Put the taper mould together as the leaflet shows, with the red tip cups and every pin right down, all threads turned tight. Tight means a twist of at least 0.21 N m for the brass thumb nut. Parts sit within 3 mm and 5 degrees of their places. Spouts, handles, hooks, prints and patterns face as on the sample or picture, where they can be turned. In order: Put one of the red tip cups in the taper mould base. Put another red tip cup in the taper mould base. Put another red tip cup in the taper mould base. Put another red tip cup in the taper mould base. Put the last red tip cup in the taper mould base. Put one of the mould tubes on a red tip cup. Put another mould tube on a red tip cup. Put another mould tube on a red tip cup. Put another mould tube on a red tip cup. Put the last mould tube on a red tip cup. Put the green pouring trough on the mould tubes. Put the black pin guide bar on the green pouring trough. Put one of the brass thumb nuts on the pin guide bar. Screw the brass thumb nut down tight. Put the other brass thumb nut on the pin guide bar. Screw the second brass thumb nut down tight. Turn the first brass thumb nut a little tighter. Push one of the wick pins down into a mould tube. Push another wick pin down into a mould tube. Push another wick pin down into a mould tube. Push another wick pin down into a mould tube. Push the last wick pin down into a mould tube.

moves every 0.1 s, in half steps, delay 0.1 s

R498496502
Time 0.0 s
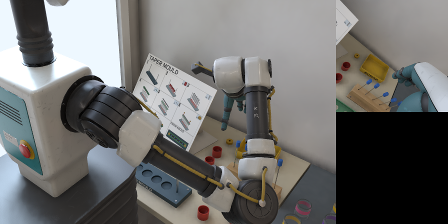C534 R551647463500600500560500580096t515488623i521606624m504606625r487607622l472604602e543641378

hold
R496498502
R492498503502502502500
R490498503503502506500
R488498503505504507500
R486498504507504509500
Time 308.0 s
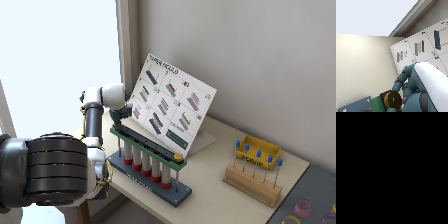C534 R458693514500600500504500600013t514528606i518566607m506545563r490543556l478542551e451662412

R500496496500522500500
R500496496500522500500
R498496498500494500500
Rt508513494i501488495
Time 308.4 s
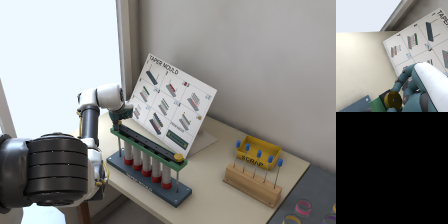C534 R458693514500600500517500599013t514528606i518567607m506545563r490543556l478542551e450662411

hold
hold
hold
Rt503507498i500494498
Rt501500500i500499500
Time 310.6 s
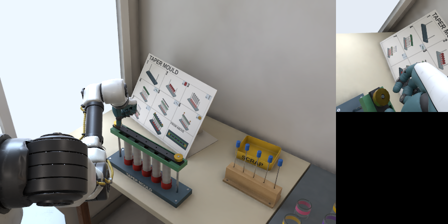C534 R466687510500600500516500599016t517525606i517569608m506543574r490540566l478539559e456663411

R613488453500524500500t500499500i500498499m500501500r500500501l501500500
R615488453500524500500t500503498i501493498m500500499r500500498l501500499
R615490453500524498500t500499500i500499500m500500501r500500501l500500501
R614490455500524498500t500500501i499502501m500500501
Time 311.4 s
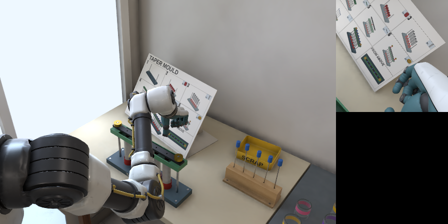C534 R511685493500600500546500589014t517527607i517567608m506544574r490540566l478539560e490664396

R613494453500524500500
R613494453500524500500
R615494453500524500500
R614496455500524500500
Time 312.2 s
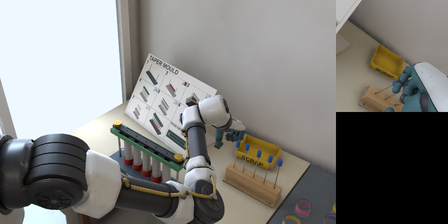C534 R556685477500600500571500570014t517527607i518567608m506544574r490540566l478539560e519647381

R613500453500524500500
R614500455500524500500
R612502455500524498500
R600500458500520498500
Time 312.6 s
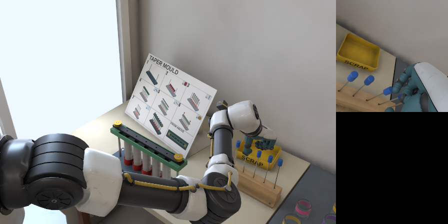C534 R579686468500600500582500558014t517527607i518567608m506544574r490540566l478539560e524640379

R584500464500518498500
R563500473500514498500
R542502481500510498500
R521498490
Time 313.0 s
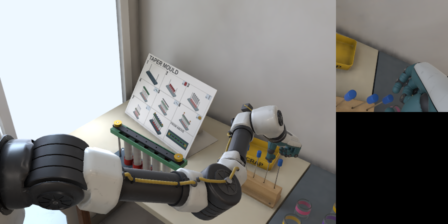C534 R593687463500600500587500549014t517527607i518567608m506544574r490540566l478539560e524638384

hold
hold
R496496496
hold
R498504500
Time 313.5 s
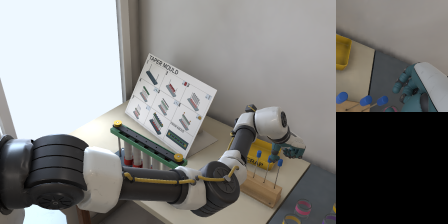C534 R594687462501600500587500549014t517527607i518567608m506544574r490540566l478539560e523638384

R501520506500500502500
R501532508t501502499i500499499
R496536504t500504499i500496499m500500498r500500498l500500498
R496524500t500501500i500499500m500500501r500500499l501500500
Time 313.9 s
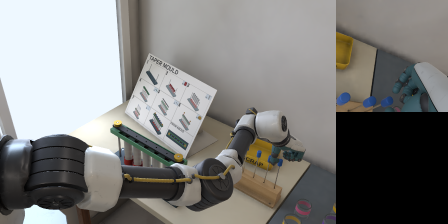C534 R595693464499600500587501549011t517528606i518566607m506544574r490540566l478539559e520640390

R496512496t500502499i500498499m500500499r500500499l501500499
Rt500499501i500501501m500500501r500500501l500500501
Rt500501500i500498500
Rt500503501i500496501l500500501
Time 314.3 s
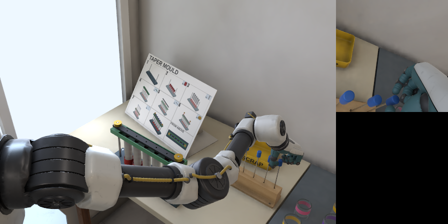C534 R594695464500600500587501549010t517529606i518565607m506543574r490540566l478539559e519641391

Rt500504500
Rt500504500i500495500
Ri500495500
Rt500502500i500495500
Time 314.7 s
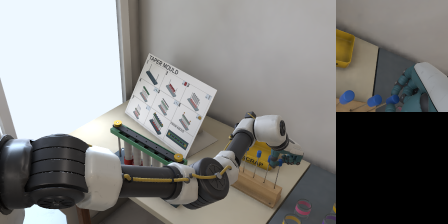C534 R594695464500600500587500549003t517533607i518560608m506543574r490540566l479539560e519641391

Rt500498499i500499499
Rt501501498i501498498m500500499r500500499l500500499
Rt501504497i501496497m500500497r500500497l501500497
hold
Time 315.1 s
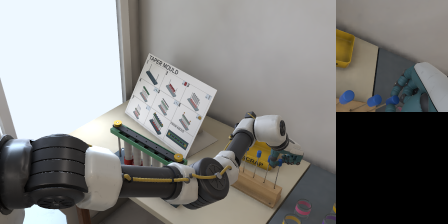C534 R595695464500600500587500549003t518533605i519559607m506543573r490540565l479539558e519641391

Rt500505498i500495498m500500497r500500497l501501497
Rt500504499m500500497r500500497l501500498
Ri501495498m500500497l500500498
Rm500500497r500500497l500500498
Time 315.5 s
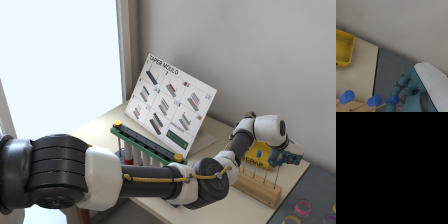C534 R595695464500600500587500549002t518534606i518558607m506544569r490540561l479539555e519641391

hold
Rm500500497r500501497l500501498
R496494496
Rm500500497r500501498l500501498
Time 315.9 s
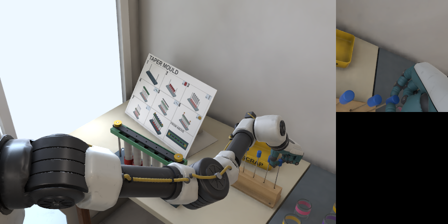C534 R594695464500600500587500549002t518534606i518558608m506544565r490541558l478540553e519641391

hold
R496494496
Rm500501499r500501499l500501499
hold
R496490498
R496472498m500501500r499502499
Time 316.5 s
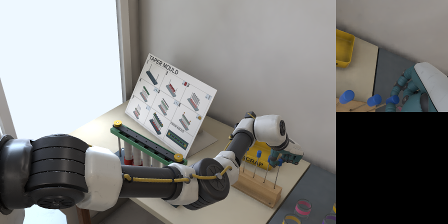C534 R594695464500600500587500549002t518534606i518558608m506544563r490542556l478542551e519641390

R496446498
R496416496
R495394494502498500500
R495382494502492500500
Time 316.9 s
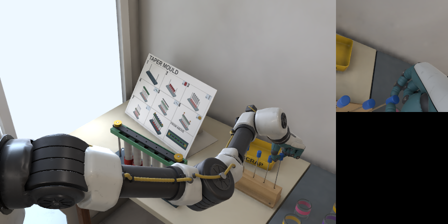C534 R594684464500600500587500549003t518534606i518558608m506545563r490543556l478542551e524636386

R494382497502484500500
R479392506502480500500
R455412515502478500500
R427442528500478500500
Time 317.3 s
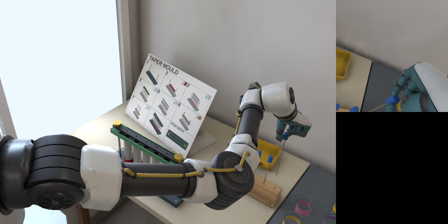C534 R592663465500600501582499558003t518534606i518558608m506545563r490543556l478542551e531625379

R408462539500478500500
R393474546502478500500
R390478545502480500500
R388480539502478500500
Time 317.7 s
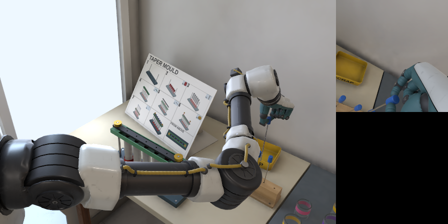C534 R575656473501600502573498569003t518534606i518558608m506545563r490543556l478542551e531626379

R387478531502478502500
R388478521502478500500
R385478513502478500500
R382478503502478500500
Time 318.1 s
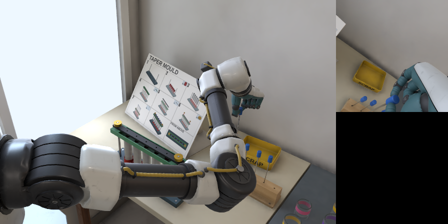C534 R554653478501600503562497578003t518534606i518558608m506545563r490543556l478542551e529630379

R381478497502478500500
R380478493502478500500
R382482491500480502500
R386490487500480502500
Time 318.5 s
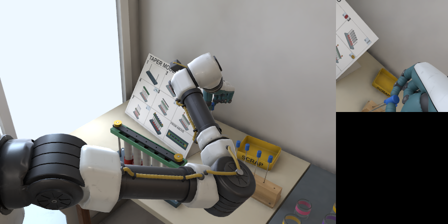C534 R532649478501600505550495586003t518534606i518558608m506545563r490543556l478542551e528633379

R392496484500480500500
R408500484502482500500
R422502485502486500500
R444504488500490500500
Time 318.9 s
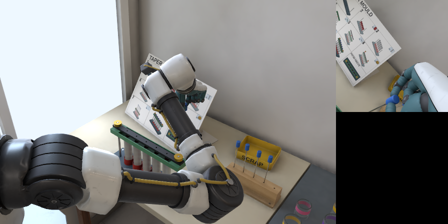C534 R513649475500600506540494592003t518534606i518558608m506545563r490543556l478542551e523641381

R459508493500494500500
R475508497500496500500
R484508498
R492504499500498500500
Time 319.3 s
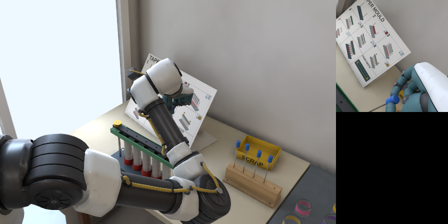C534 R506651473500600506536494593003t518534606i518558608m506545563r490543556l478542551e519647382

R492502499
hold
hold
hold
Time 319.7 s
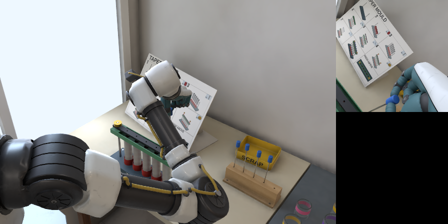C534 R505652473500600506535494593003t518534606i518558608m506545563r490543556l478542551e518647382

hold
hold
R498498502
R498498504
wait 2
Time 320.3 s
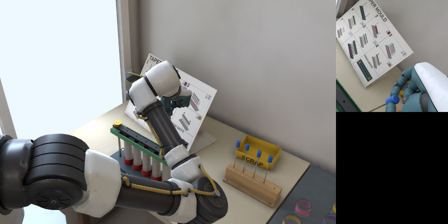C534 R505652474500600506535494593003t518534606i518558608m506545563r490543556l478542551e518648382

hold
R496498500
R492500501
R488500501
R486500504
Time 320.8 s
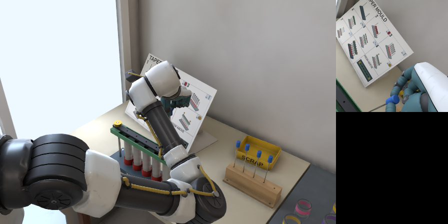C534 R505653474500600506535494593003t518534606i518558608m506545563r490543556l478542551e516650383

R484502504
R484504504
R488506501
R494506501
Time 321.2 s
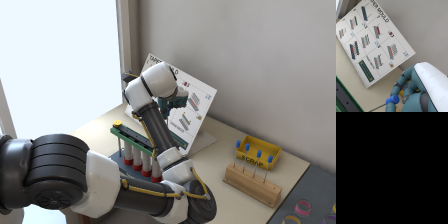C534 R502654474500600506535494593003t518534606i518558608m506545563r490543556l478542551e511654385

R498508500
R498510500
R498508498
R496504498
